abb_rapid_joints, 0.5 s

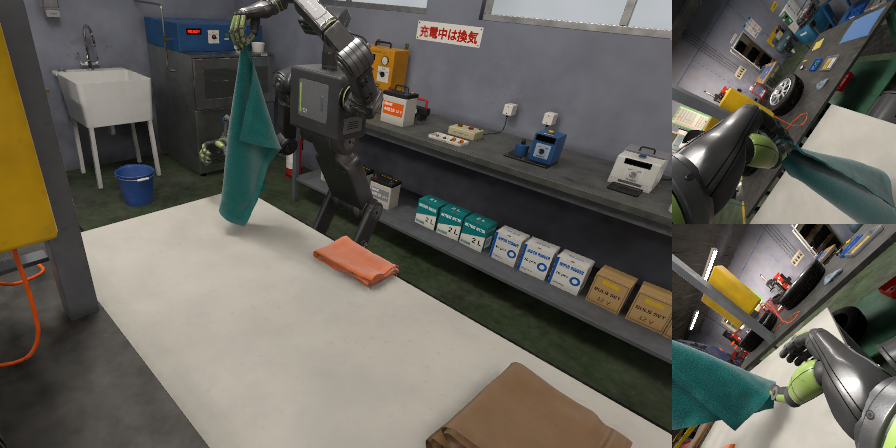R joints -14 13 13 116 91 -45 18, 423 -172 993, 27 96 -4, 96 -27 3, 46, tips 15 16 124, 21 77 125, 4 78 126, -12 79 122, -27 81 110. L joints 125 27 -68 94 82 -96 41, 457 67 1403, 28 7 -96, -89 39 -24, 0, tips 15 -46 122, 21 -55 125, 4 -55 124, -12 -50 122, -27 -52 109. Torso joints 474. Base. Camera 1216 1193 1549, -65 -59 -47, -70 71 8
T_ROB_R: MoveAbsJ [-14.4,13.0,13.4,116.4,91.0,-45.4,17.9], vmax, fine, tool0;
T_ROB_R: g_MoveTo 46.4;
T_ROB_R: Set_thumb [14.8,16.2,124.2];
T_ROB_R: Set_index [21.1,77.4,125.3];
T_ROB_R: Set_middle [3.7,77.9,125.5];
T_ROB_R: Set_ring [-12.2,78.8,121.7];
T_ROB_R: Set_little [-27.1,80.6,109.5];
T_ROB_L: MoveAbsJ [125.3,27.5,-68.0,93.7,81.7,-95.9,41.5], vmax, fine, tool0;
T_ROB_L: g_MoveTo 0.0;
T_ROB_L: Set_thumb [15.4,-45.6,122.0];
T_ROB_L: Set_index [21.2,-54.7,125.3];
T_ROB_L: Set_middle [4.3,-54.7,123.7];
T_ROB_L: Set_ring [-12.3,-50.3,121.7];
T_ROB_L: Set_little [-27.5,-52.2,109.4];
Set_torso [474.0];
Set_base [0.0,0.0,0.0];

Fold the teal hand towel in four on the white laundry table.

T_ROB_R: g_MoveTo 46.2;
T_ROB_R: Set_thumb [14.8,16.0,124.2];
T_ROB_R: Set_index [21.1,78.1,125.3];
T_ROB_R: Set_ring [-12.2,79.0,121.6];
T_ROB_R: Set_little [-27.0,80.6,109.5];
T_ROB_L: MoveAbsJ [130.0,21.2,-74.1,90.0,79.2,-101.6,32.0], vmax, fine, tool0;
T_ROB_L: Set_thumb [21.0,-80.6,99.2];
T_ROB_L: Set_index [19.6,-31.7,112.8];
T_ROB_L: Set_middle [4.3,-45.7,119.3];
T_ROB_L: Set_ring [-12.3,-50.7,121.7];
Set_base [0.1,0.0,0.0];
